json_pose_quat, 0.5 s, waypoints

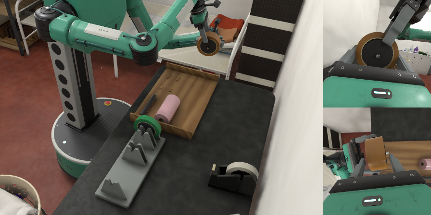R 556 211 249, 37 12 -92, 29 -96 -1, 68. L 569 222 209, 27 -90 34, -96 -29 0, 103. Camera 1030 -1030 992, -36 64 -67, 86 51 3
{"right": {"position": [0.556, 0.211, 0.249], "rotation": [0.031, -0.970, -0.143, -0.194], "gripper": 0.068}, "left": {"position": [0.569, 0.222, 0.209], "rotation": [0.489, 0.461, -0.341, 0.657], "gripper": 0.103}}

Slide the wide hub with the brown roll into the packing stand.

{"right": {"position": [0.557, 0.211, 0.247], "rotation": [0.031, -0.970, -0.145, -0.194], "gripper": 0.028}, "left": {"rotation": [0.489, 0.460, -0.341, 0.658], "gripper": 0.093}}
